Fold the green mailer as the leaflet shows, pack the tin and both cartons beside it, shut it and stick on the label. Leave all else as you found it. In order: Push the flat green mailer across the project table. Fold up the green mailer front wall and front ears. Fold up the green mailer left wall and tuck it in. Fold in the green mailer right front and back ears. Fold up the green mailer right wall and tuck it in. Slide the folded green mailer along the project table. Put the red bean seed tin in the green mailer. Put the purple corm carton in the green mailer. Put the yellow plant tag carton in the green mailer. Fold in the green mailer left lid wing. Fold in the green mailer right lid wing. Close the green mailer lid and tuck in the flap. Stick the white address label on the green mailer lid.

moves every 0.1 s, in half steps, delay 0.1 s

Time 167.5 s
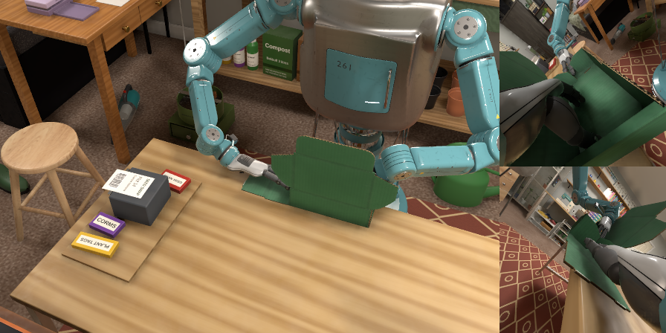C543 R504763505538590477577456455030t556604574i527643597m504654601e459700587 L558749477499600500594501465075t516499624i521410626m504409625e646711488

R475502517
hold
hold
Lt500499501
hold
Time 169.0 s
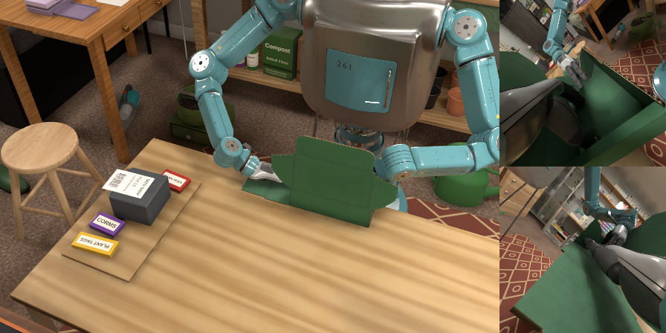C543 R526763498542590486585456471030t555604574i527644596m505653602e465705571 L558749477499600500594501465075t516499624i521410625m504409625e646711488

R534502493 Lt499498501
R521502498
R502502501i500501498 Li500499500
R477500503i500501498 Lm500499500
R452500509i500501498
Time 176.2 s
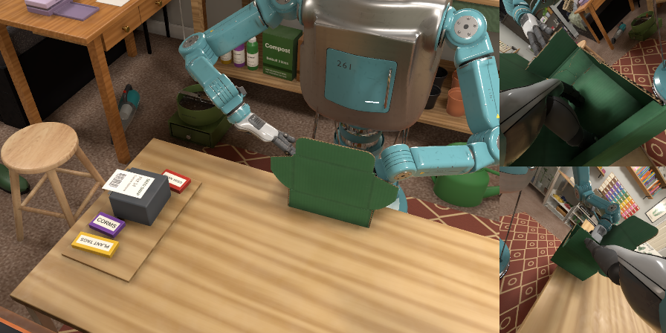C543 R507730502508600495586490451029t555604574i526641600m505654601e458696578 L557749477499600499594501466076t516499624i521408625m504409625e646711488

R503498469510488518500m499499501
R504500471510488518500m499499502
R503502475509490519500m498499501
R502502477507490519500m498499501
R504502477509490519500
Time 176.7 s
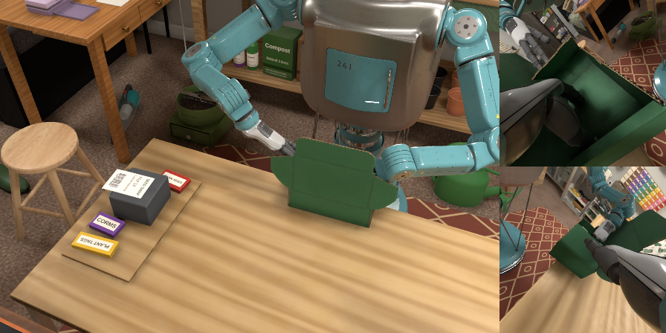C543 R508729495491600503592509461028t555604574i526641600m505654601e462694564 L557749477499600499594501466076t516499624i521408625m504409625e646711488

R503502479510494522500
R501502483509500519500m498499502
R501502489505502513500
Rm497498502
Rm497498502
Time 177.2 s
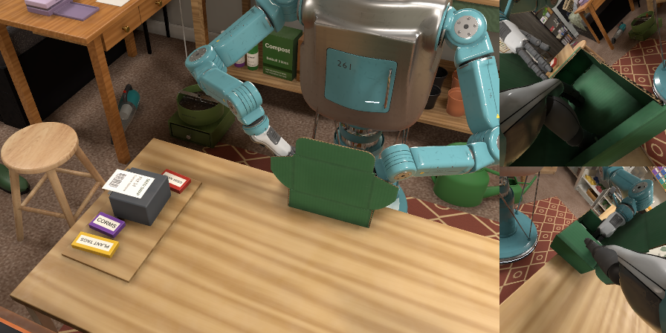C543 R508729492479597508591523464029t555604574i526641600m505654602e465692556 L557749477499600499594501466076t516499624i521408625m504409625e646711488

R499504497500500500500
hold
hold
L504516502
L504510502
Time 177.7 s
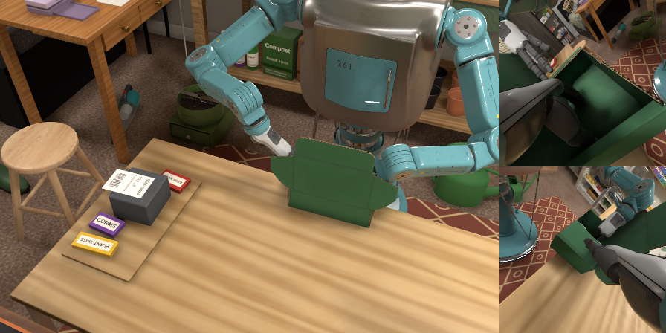C543 R508729492479598507591522465029t555604574i526641600m504654602e465692556 L558749477499600500594501466076t516499624i521408625m504409625e646711488

L504500502
Rm499498502 L503486503
L506450505
L509418509502498501500t500500501
L509422513507490499500m500499500
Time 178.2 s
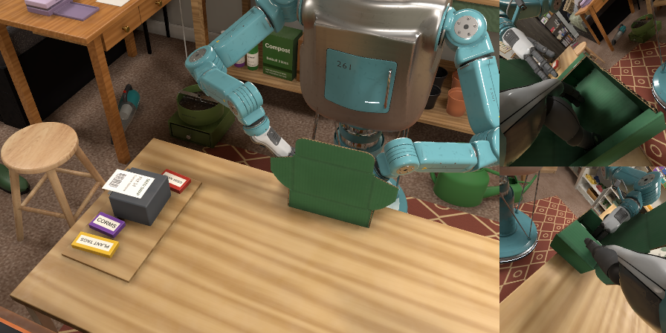C543 R508729492479598507591522465028t555604574i526641600m504653602e465692556 L559739478498600500594502466074t516498624i521408625m504409625e648708486

L508446517514482498500
L507464519519474498500
R500502500 L506472520521470498500
L506474520521470498500
L506476520521470497500
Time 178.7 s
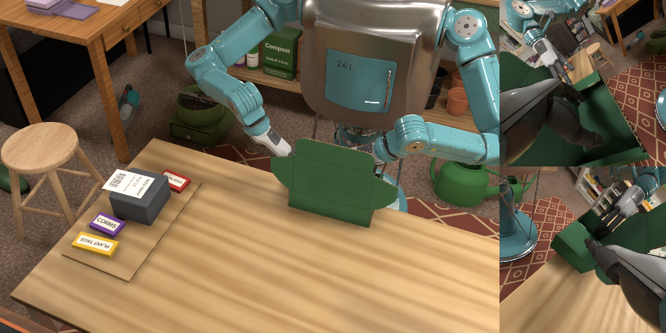C543 R508729492479598507591522465028t555604574i526641600m504653602e465692556 L561728484498599516599504489075t516498625i521408625m504408625e650707486

Rm500498502 L508476521521470497500
L507476523523470497500
L508476521522470499500
L506478520520470500500
L500486520512472508500
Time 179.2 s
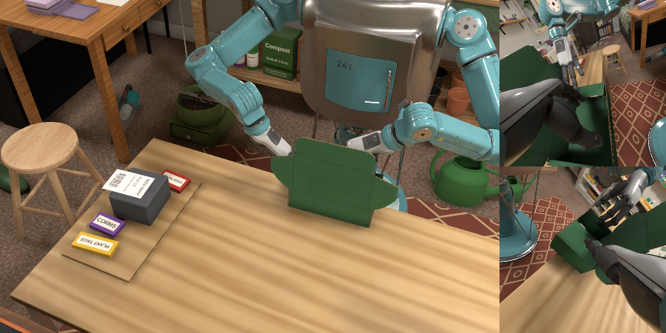C543 R508729492479598507591522465028t555604574i526641600m504653602e465692556 L563721490493594533599502517075t516498625i521408625m504408625e654707488

L491496520504474515500
L485504519496474523500
L481506518493476525500
L481508518490476526500
L479508517489476528500
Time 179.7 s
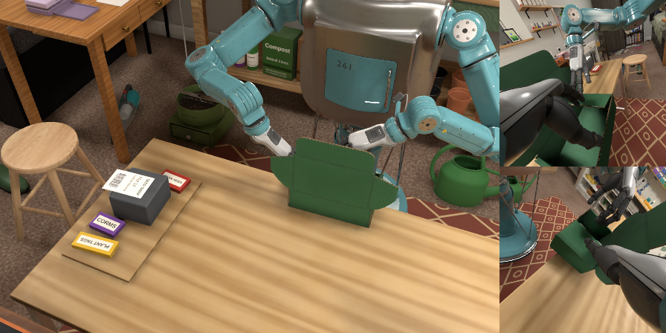C543 R508729492479598507591522465028t555604574i526641600m504653602e465692556 L558722495468591526590521539075t516498625i521408625m504408625e660715498

L478508519489476528500
Rm499498503 L480508519490478526500
L480508519492478527500
L478508519491476529500
Rm499498502 L478510519489474528500
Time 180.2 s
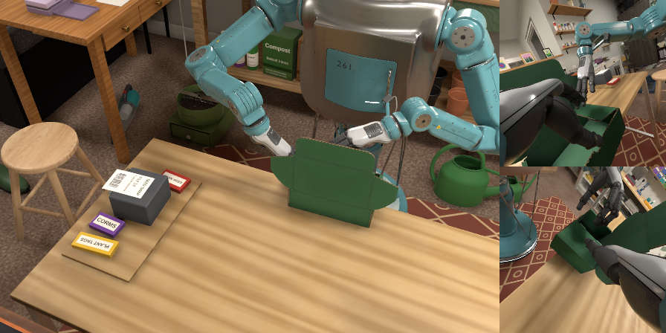C543 R508729492479598507591522465028t555604574i526641600m504653602e465692556 L551723499442581509571545553075t516498625i521408625m504408625e662726518

Rm499499501 L481508518491476524500e490536599
L489506510493486515500e494520561
Le498506523
hold
L500500500500500500500
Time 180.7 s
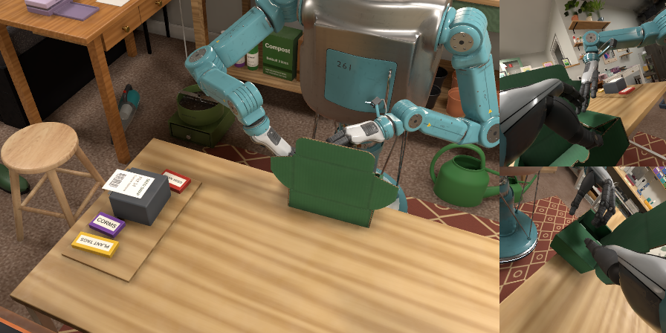C543 R508729492479598507591522465028t555604574i526641600m504654602e465692556 L548724501432574498559556558075t516498625i521408625m504408625e660731532

hold
L500506500
L501518498500502500500
L502532496
L501540498
L496536498503496497500
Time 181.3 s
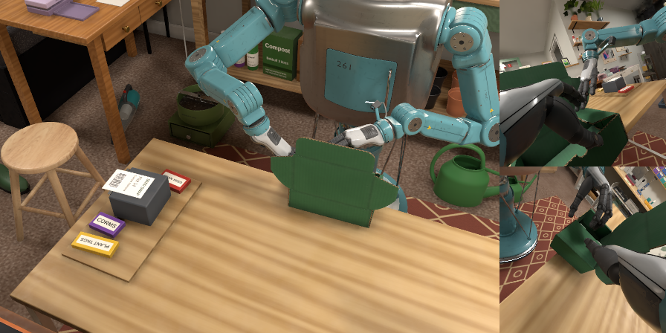C543 R508729492479598507591522465028t555604574i526641600m504654602e465692556 L548728500432573499560556558075t516498625i521408625m504408625e662730533

L491520496510490493500
Rm500498501 L485506493513484491500
L484502493514482489500
L487502494514484489500
L493504497511492490500
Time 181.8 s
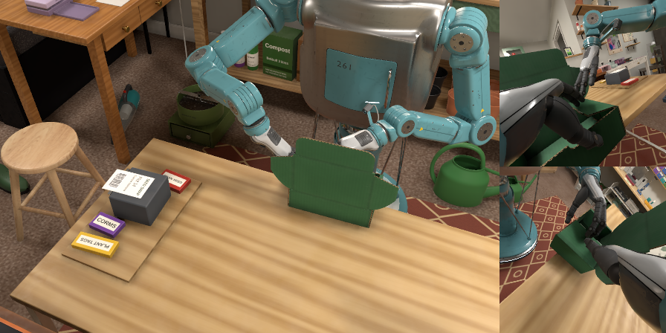C543 R508729492479598508591522465028t555604574i526641600m504652602e465692556 L546733499437578499556546569075t516498625i521408625m504408625e652734539

L496502498508498493500m500501500
Rm500501500 L498502499
hold
Rm500501499
hold
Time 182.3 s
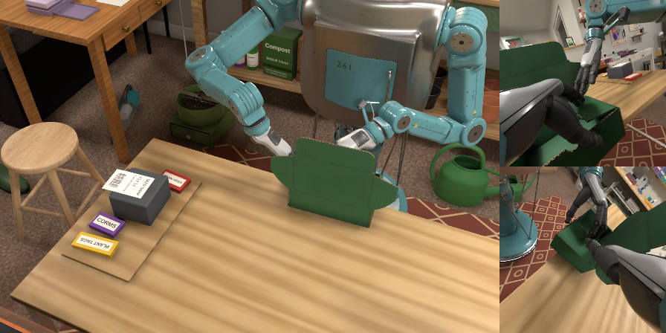C543 R508729492479597508591523464028t555604574i526641600m504653602e465692556 L545733499441580501556540572075t516498625i521408625m504408625e650735538

R497500503
R476496520497500492500
R454496538494500484500 Lm500501500
R446514546489502475500e460506587
R451536546488502468500e469514596
R456550544488500464500e482520593
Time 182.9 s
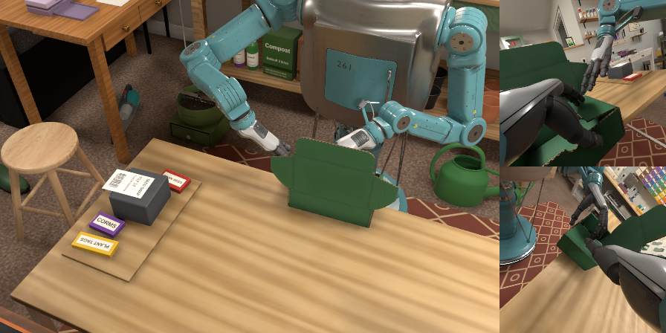C543 R500731499492600502593508463028t555604574i526641600m504653602e458693573 L545733499441580501556540572075t516498625i521408625m504407625e650735538

R465554539486500463500 Lm500502500
R484566530485498465500
R501578522487496466500 Lm499502500
R509582519488494464500
R514582517487496466500
